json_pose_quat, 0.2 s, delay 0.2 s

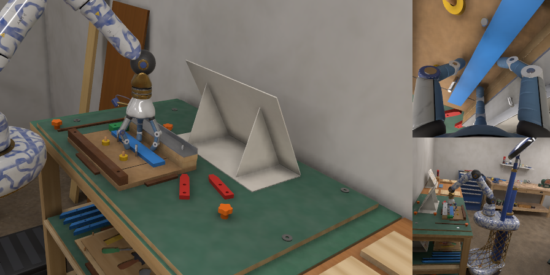R 477 -104 46, -5 -3 -100, 100 -1 -5, 72, tips 0 -41 146, 37 20 146, -43 22 147. Base. Camera -131 -1149 593, 59 70 -39, 78 -62 8
{"arm": {"position": [0.477, -0.104, 0.046], "rotation": [0.006, -0.711, -0.702, 0.028], "gripper": 0.072, "thumb": [0.000, -0.041, 0.146], "index": [0.037, 0.020, 0.146], "middle": [-0.043, 0.022, 0.147]}, "base": [0.000, 0.000, 0.000]}

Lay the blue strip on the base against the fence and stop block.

{"arm": {"position": [0.460, -0.101, 0.063], "rotation": [0.005, -0.711, -0.703, 0.020], "gripper": 0.066, "thumb": [0.000, -0.036, 0.146], "index": [0.034, 0.020, 0.147], "middle": [-0.034, 0.020, 0.147]}}
